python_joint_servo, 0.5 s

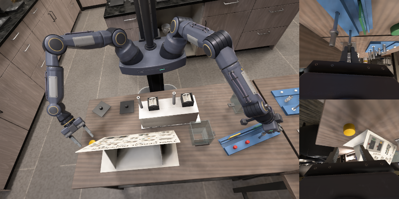R joints 46 53 16 71 27 39 -103, 605 -411 85, 55 45 -71, -64 77 0, 66. L joints 9 70 -35 50 -45 39 92, 648 570 93, 18 72 -67, -97 24 0, 9. Torso joints 572. Base. Camera 896 22 832, -56 -7 -83, 6 99 -13
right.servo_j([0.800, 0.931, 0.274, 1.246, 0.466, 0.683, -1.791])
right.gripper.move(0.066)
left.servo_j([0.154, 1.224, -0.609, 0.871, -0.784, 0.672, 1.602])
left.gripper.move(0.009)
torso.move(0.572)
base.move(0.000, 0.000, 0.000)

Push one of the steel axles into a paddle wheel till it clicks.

left.servo_j([0.134, 1.179, -0.608, 0.900, -0.781, 0.685, 1.581])
left.gripper.move(0.000)
